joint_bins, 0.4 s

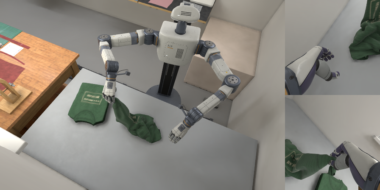R joints 92 61 -78 96 72 -61 29, 647 -311 312, 18 3 -98, 97 17 18, 1, tips 14 35 125, 21 51 126, 3 52 126, -13 48 122, -28 49 109. L joints 93 33 -101 73 93 -43 3, 703 133 168, 2 -1 -100, -80 60 -2, 55, tips 15 -12 124, 21 -82 125, 4 -82 125, -12 -83 122, -28 -85 109. Torso joints 696. Base. Camera 1175 -4 1299, -53 -12 -84, -27 96 4

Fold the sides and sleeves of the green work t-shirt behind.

127 128 128 128 127 129 128 0 128 128 128 128 128 128 128 128 128 128 128 128 128 128 128 123 108 127 114 131 129 127 148 128 128 128 128 128 128 128 128 128 128 128 128 128 128 128 130 128 128 128
